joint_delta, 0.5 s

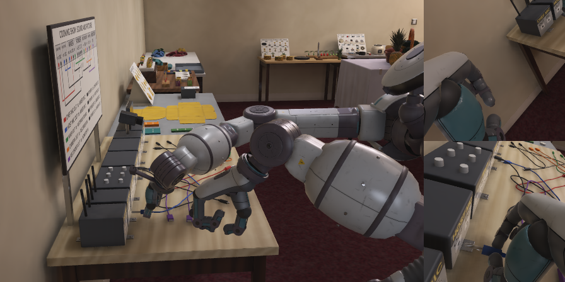R joints 124 14 -96 62 -123 105 -32, 967 -123 33, 31 -4 -95, -13 -99 0, 0, tips 25 43 133, 28 70 136, 9 56 78. L joints 120 66 -63 99 84 -75 11, 783 381 232, 0 0 -100, -93 37 0, 6, tips 24 -39 133, 26 -77 135, 9 -54 93. Torso joints 290. Base. Camera 871 1211 702, -8 -95 -30, -100 9 0

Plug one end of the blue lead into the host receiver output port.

R502491500473503489469500t502509496i501491495m500500500 L500500500500500500500499t499501500i500500500m500500500 B500500500
